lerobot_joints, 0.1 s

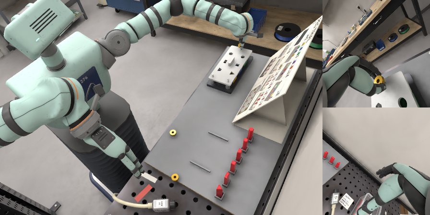R joints 134 62 -89 97 -114 95 -145, 525 -110 367, 0 0 -100, 100 0 0, 81, tips 13 -10 103, 18 89 104, 3 89 105. L joints 47 95 -48 76 104 -117 152, 402 676 94, -1 0 -100, 44 -90 -1, 19, tips 12 -24 104, 17 -54 105, 4 -56 105. Torso joints 219. Base. Camera 823 -190 866, -51 38 -78, 75 64 -18
{"right_j1.pos": 133.8, "right_j2.pos": 61.8, "right_j3.pos": -89.3, "right_j4.pos": 96.9, "right_j5.pos": -113.9, "right_j6.pos": 94.9, "right_j7.pos": -144.6, "right_grip.pos": 100, "right_thumb_x.pos": 12.6, "right_thumb_y.pos": -10.3, "right_thumb_z.pos": 103.3, "right_index_x.pos": 17.8, "right_index_y.pos": 89.0, "right_index_z.pos": 104.3, "right_middle_x.pos": 3.4, "right_middle_y.pos": 89.5, "right_middle_z.pos": 105.3, "left_j1.pos": 46.6, "left_j2.pos": 94.6, "left_j3.pos": -47.6, "left_j4.pos": 76.1, "left_j5.pos": 104.2, "left_j6.pos": -116.7, "left_j7.pos": 151.6, "left_grip.pos": 23, "left_thumb_x.pos": 12.4, "left_thumb_y.pos": -23.5, "left_thumb_z.pos": 104.1, "left_index_x.pos": 17.5, "left_index_y.pos": -54.3, "left_index_z.pos": 105.0, "left_middle_x.pos": 3.5, "left_middle_y.pos": -55.7, "left_middle_z.pos": 105.5, "t1.pos": 219.3, "forward.pos": 0.0, "left.pos": 0.0, "turn_left.pos": 0.0}

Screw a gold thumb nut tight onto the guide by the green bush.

{"right_j1.pos": 133.8, "right_j2.pos": 61.8, "right_j3.pos": -89.3, "right_j4.pos": 96.8, "right_j5.pos": -113.9, "right_j6.pos": 94.9, "right_j7.pos": -144.6, "right_grip.pos": 100, "right_thumb_x.pos": 12.6, "right_thumb_y.pos": -10.2, "right_thumb_z.pos": 103.3, "right_index_x.pos": 17.8, "right_index_y.pos": 89.0, "right_index_z.pos": 104.3, "right_middle_x.pos": 3.4, "right_middle_y.pos": 89.4, "right_middle_z.pos": 105.3, "left_j1.pos": 46.4, "left_j2.pos": 94.3, "left_j3.pos": -47.7, "left_j4.pos": 76.0, "left_j5.pos": 103.8, "left_j6.pos": -116.3, "left_j7.pos": 151.6, "left_grip.pos": 5, "left_thumb_x.pos": 12.5, "left_thumb_y.pos": -33.4, "left_thumb_z.pos": 102.0, "left_index_x.pos": 17.4, "left_index_y.pos": -48.2, "left_index_z.pos": 103.3, "left_middle_x.pos": 3.2, "left_middle_y.pos": -50.7, "left_middle_z.pos": 104.2, "t1.pos": 219.3, "forward.pos": 0.1, "left.pos": 0.0, "turn_left.pos": 0.0}
